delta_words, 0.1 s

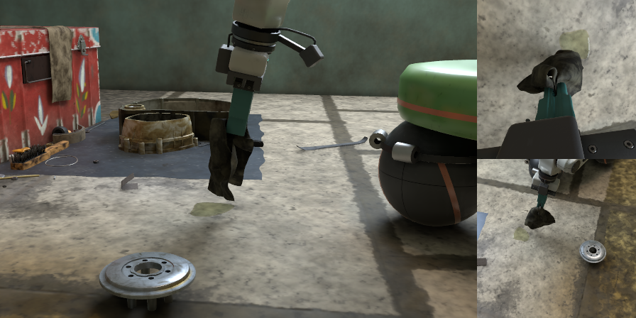R -1 159 830, -18 97 17, 12 -15 98, 4. Camera 326, 0 25 97, 100 -1 0

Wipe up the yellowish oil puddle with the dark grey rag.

R right 12 down 6 away 30 tipaway 4 ccw 9 tipright 1 close 3
